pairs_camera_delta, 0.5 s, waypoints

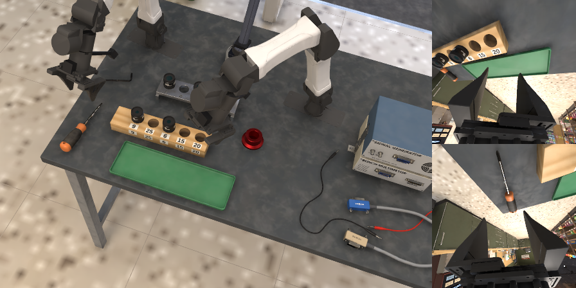R -388 -151 1340, -31 83 46, 87 44 -21, 75. L -12 -29 1283, -40 61 68, 61 73 -30, 60. Camera 1181, 8 -54 -84

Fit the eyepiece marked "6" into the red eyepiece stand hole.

R: position x=-7 y=+2 z=-2 rotation rx=-2.6 ry=-0.8 rz=+1.2 | L: position x=-173 y=-89 z=+33 rotation rx=-12.9 ry=+1.9 rz=+26.3
